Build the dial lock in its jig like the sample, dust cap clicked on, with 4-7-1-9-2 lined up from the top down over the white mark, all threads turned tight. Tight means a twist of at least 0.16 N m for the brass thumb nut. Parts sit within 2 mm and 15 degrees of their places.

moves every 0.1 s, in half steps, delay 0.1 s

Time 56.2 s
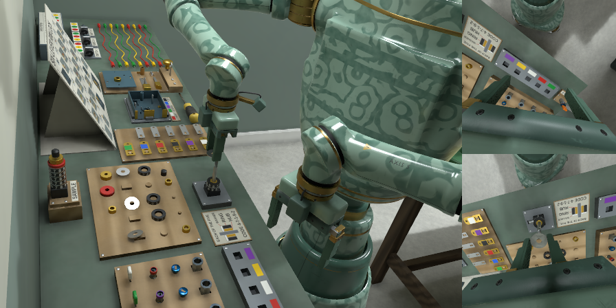C534 R516641452500600501535501406032e482567513 L554638382500600501570501428110e615571345

R506506500498500499500
hold
hold
hold
R502510501
R502522501
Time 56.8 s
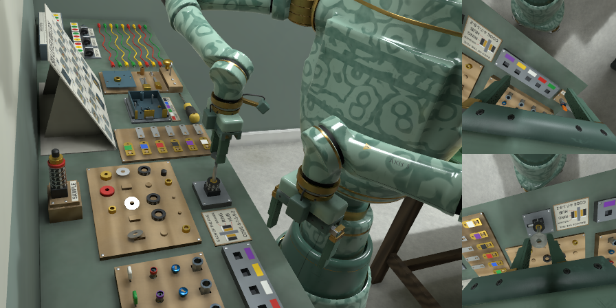C534 R517642451500600500535500406032e482568512 L554638382500600501570501428110e615571345

R499534502
R499542502
R502556501
R502562501
R502550501
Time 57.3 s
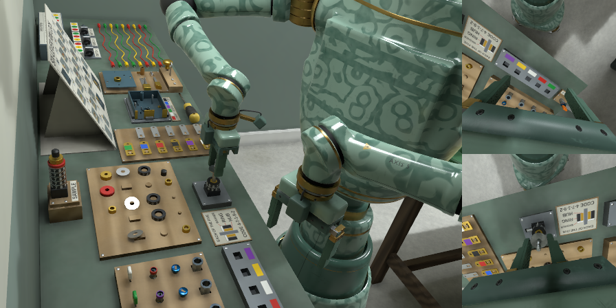C534 R517654452500600500535500406032e483573511 L554638382500600501570501428110e615571345

R500530500
R500512500
R502504501500500500530
hold
hold
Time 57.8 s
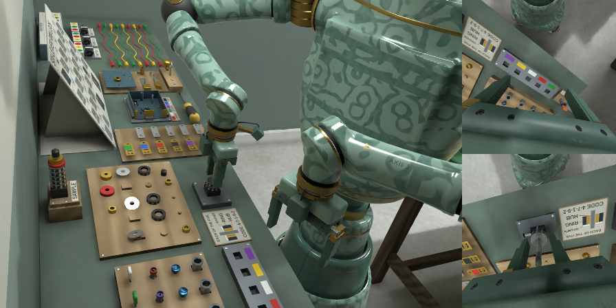C534 R517660452500600500535500406055e484578510 L554638382500600501570501428110e615571345

hold
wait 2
R484492497
R466486494
R442484497
R422486505500500500470
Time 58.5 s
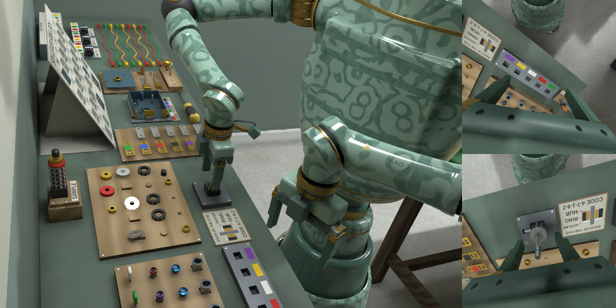C534 R514658451500600500535500406062e483576511 L554638382500600501570501428110e615571345

R410496515e500476536
R410508521
R429520522
R451528519
R475526512
